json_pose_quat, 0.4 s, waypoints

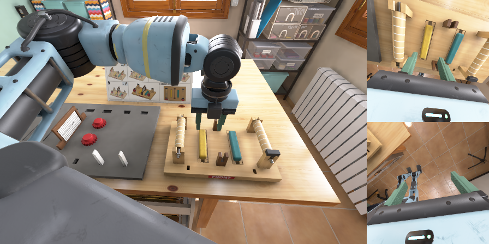R 326 -378 270, 0 0 -100, 0 -100 0, 110. L 469 92 138, 6 2 -100, 35 -94 0, 52. Base. Head 24 45. Camera 145 33 473, 65 29 -71, 40 -91 0
{"right": {"position": [0.326, -0.378, 0.270], "rotation": [0.001, -1.000, 0.000, -0.001], "gripper": 0.110}, "left": {"position": [0.469, 0.092, 0.138], "rotation": [0.005, -0.984, -0.177, -0.033], "gripper": 0.052}, "base": [0.000, 0.000, 0.000], "head": [0.416, 0.784]}

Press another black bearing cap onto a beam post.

{"right": {"rotation": [0.000, -1.000, 0.000, 0.000]}, "left": {"position": [0.435, 0.237, 0.120], "rotation": [0.013, -0.982, -0.180, -0.060]}}
